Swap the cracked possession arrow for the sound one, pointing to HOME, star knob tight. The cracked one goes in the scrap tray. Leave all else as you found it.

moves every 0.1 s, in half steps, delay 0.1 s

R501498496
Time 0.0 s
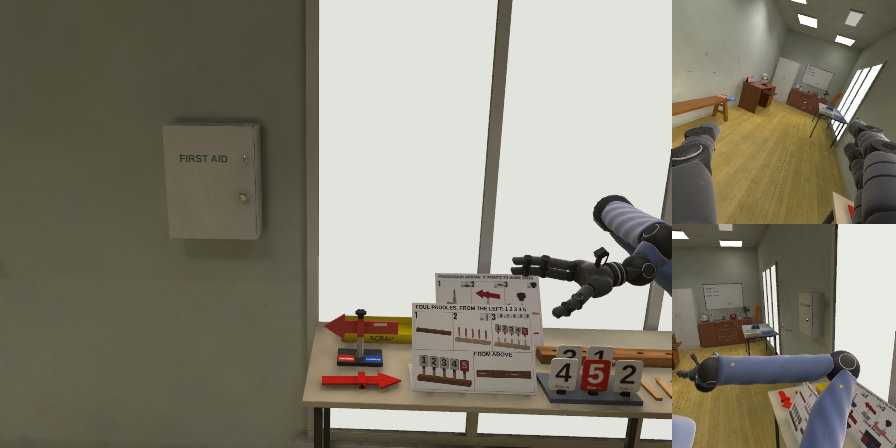C515 R616618558402510480478474594153t500408677i515590678m485590678e719602681

R501496496
R501492496e500500506
R501486496e500492506
R501478496e500486506
R501472496e500480506
R501466497e500474506
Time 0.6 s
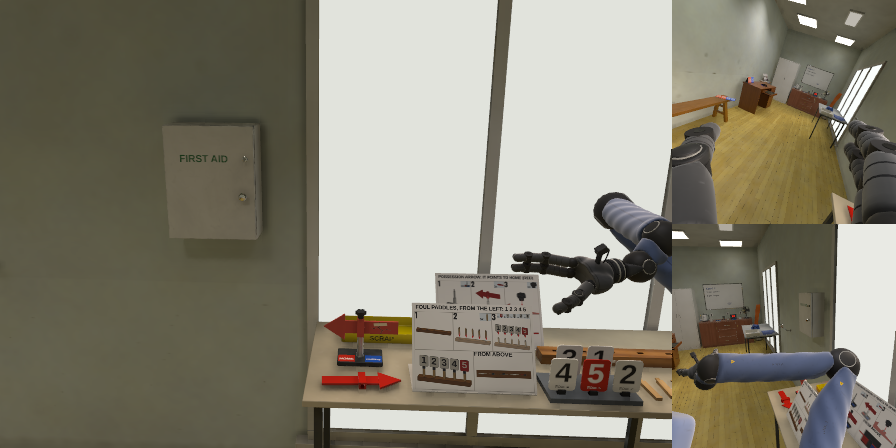C515 R616615558402510480478474594153t500408677i515590678m485590678e719598681

R501460497e500468506
R501456496e500466506
R501450496e502464506
R501450496e504464505
R501456496e502466506
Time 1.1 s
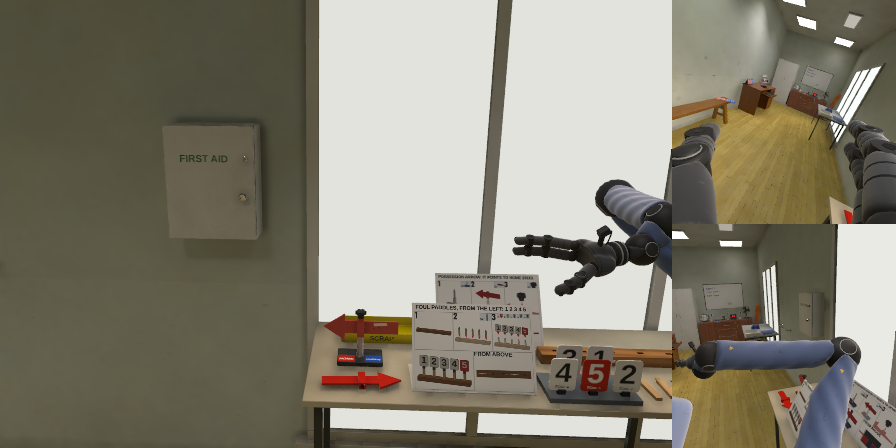C515 R616602558402510480478474594153t500408677i515590678m485590678e720586681

R501462496e500468506
R501462496e498468507
R501456496e500468506
R501458496e500468506
R501458497e500468506
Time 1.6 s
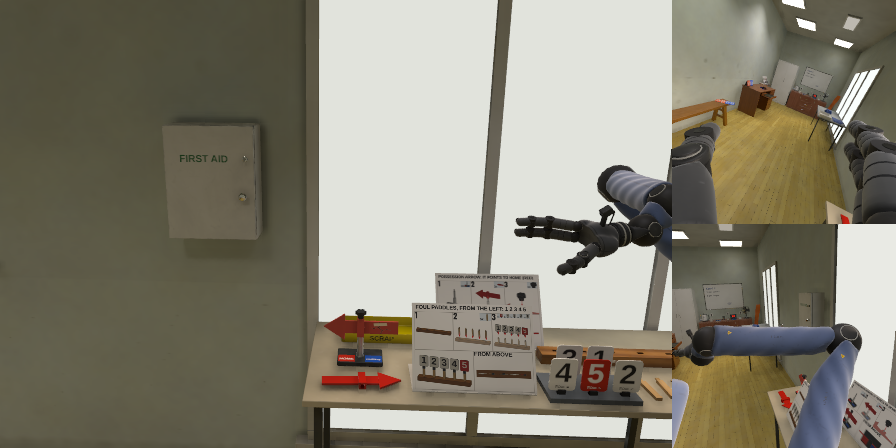C515 R616591558402510480478474594153t500408677i515590678m485590678e720575681

R501460496e500468506
R501462496e500468506
R501460496e500468506
R501458496e500468506
R501460496e500468506
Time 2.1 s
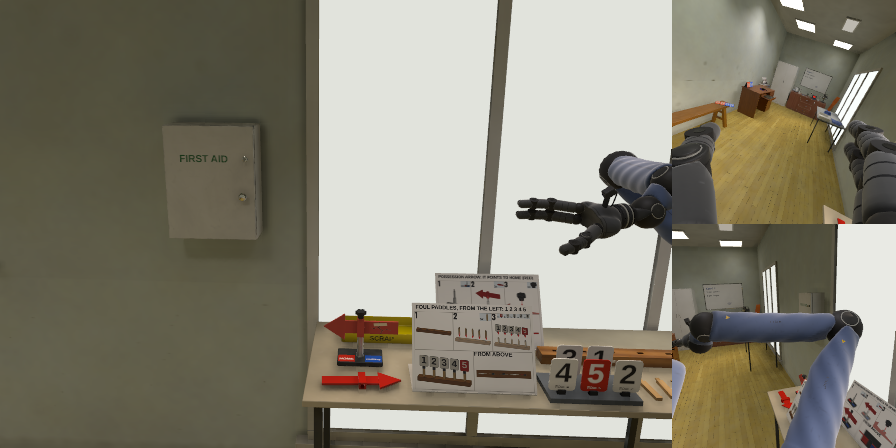C515 R616580558402510480478474594153t500408677i515590678m485590678e720564681

R501460496e500468506
R501460496e500468508
R501460496e500468508
R501460496e500468506
R501460496e500468506
